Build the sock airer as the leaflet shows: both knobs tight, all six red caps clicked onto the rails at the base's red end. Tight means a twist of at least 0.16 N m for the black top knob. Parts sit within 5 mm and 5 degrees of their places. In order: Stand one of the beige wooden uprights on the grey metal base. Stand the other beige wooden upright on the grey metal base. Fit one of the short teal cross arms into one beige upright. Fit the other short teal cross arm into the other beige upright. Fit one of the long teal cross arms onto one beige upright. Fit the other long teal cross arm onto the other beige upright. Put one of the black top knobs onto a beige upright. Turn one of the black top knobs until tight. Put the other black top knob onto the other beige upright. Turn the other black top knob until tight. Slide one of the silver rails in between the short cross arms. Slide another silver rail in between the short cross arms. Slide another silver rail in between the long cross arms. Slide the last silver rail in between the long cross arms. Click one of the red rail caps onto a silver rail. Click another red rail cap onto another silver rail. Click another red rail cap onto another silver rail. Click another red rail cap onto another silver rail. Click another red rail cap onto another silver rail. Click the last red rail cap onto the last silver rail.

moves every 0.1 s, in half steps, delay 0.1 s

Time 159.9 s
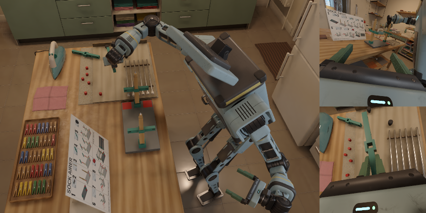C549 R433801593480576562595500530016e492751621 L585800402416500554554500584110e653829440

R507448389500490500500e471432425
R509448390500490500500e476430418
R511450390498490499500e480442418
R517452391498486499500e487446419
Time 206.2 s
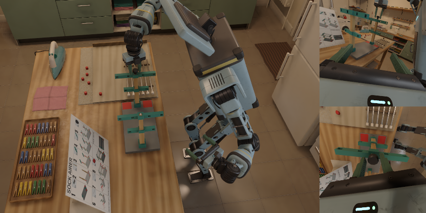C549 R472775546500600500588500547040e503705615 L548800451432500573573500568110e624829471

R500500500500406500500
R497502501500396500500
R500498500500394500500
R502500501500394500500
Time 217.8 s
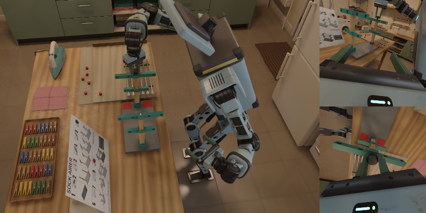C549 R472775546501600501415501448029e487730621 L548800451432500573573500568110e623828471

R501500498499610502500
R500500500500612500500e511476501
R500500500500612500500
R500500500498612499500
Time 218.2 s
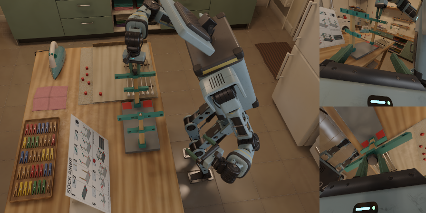C549 R472775546500600500404500528029e489726621 L548800451432500573573500568110e623828471

R500500500498612499500e513474500
R500500500498612499500
R501500498498612499500
R499500497498612499500
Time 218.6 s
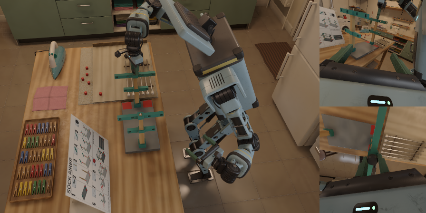C549 R472775546500600500457500590029e492720621 L548800451432500573573500568110e623828471

R499500497498612499500e519470493
R501500498498612499500
R501500498498612499500
R500500500498612499500
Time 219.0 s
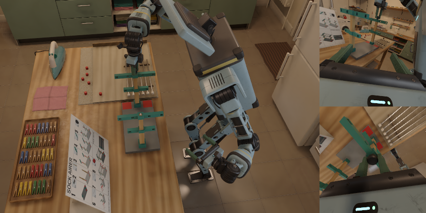C549 R472775546500600500537500593029e496714619 L548800451432500573573500568110e623828471

R498500499498614499500
R498500499498606499500
R500500500498570499500
R500500500499526502500
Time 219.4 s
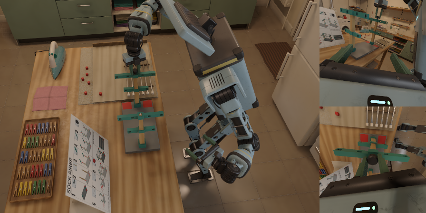C549 R472775546500600500593500536029e500709617 L548800451432500573573500568110e623828471

hold
R498500499500500500500
hold
R500500500
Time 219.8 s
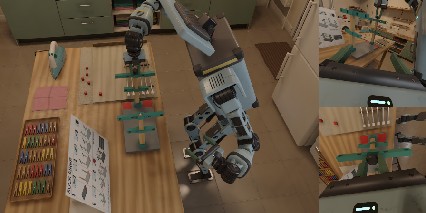C549 R472775546500600500597500525029e500708617 L548800451432500573573500568110e623828471

R500500500499500502514
R500500500499500502511
hold
hold
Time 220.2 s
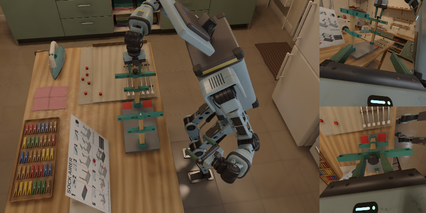C549 R472775546499600500597501525040e501708617 L548800451432500573573500568110e623828471

R500500500500496500500
R500500500500458500500e494506504
R500500500500414500500
R500500500500394500500
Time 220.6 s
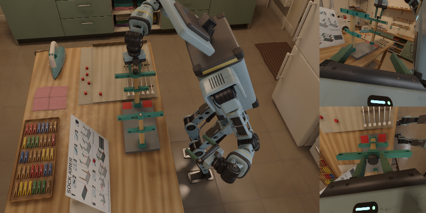C549 R472775546499600500593501537040e500708617 L548800451432500573573500568110e623828471

R500502500500388500500
R500500500500388500500
R500500500502388501500
R500500500501388503500e486524507
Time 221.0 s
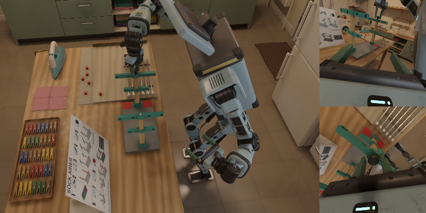C549 R472775546501600499538501593040e495715620 L548800451432500573573500568110e623828471

R500500500500388500500
R500500500500388500500
R500502500500390500500
R500502500500388500500e489522504
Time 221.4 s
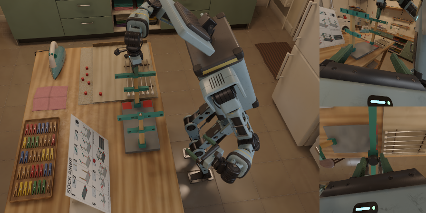C549 R472775546501600499457501590040e492721621 L548800451432500573573500568110e623828471

R499500502500388500500
R499500502499388502500
R500502500500388500500
R500500500500388500500e492518498
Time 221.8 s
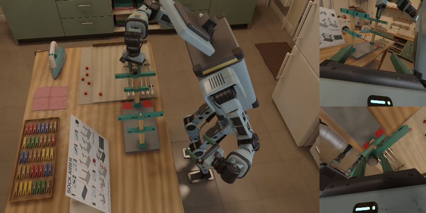C549 R472775546501600500404501528040e489726621 L548800451432500573573500568110e623828471

R501500498500388500500
R500500500500388500500
R500502500500388500500
R500500500499388502500
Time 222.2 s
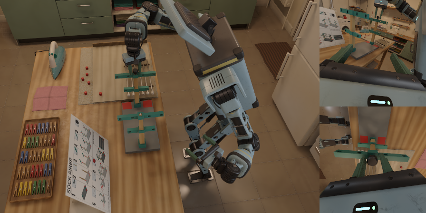C549 R472775546501600500414501448040e487731621 L548800451432500573573500568110e623828471

R500500500499388502500e495514497
R500500500502388501500
R500500500502388501500
R500502500500388500500
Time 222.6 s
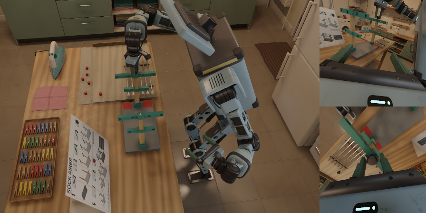C549 R472775546500600500481500402040e486735620 L548800451432500573573500568110e623828471

R500500500500392500500
R500500500500430500500
R500500500500474500500
hold
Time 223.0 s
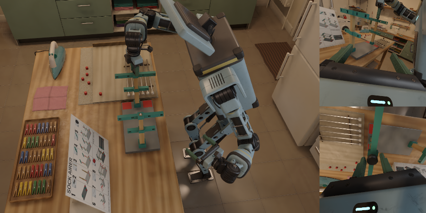C549 R472775546500600500550500413040e485738620 L548800451432500573573500568110e623828471

R500500500
R500500500500500500460
hold
hold
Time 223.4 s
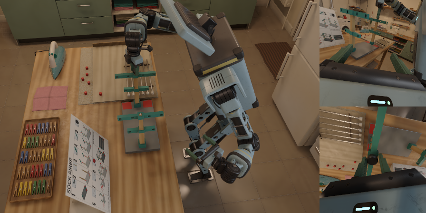C549 R472775546500600500552500414029e485738620 L548800451432500573573500568110e623828471

hold
R500500500500506500500
R500500500500540500500e505486504
R500500500500580500500
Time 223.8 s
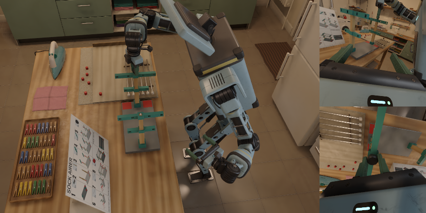C549 R472775546500600500547500412029e485738620 L548800451432500573573500568110e623828471

R500500500500600500500
R500500500500606500500
R500500500498604499500
R500500500498604499500
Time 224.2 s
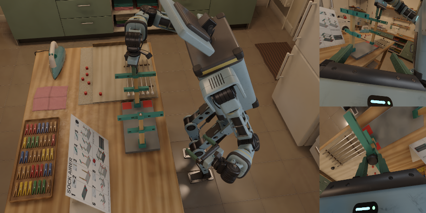C549 R472775546500600501476501403029e486735620 L548800451432500573573500568110e624829471

R501500498498604499500e506480501
R501500498498606499500
R501500498498606499500
R500500500498604499500
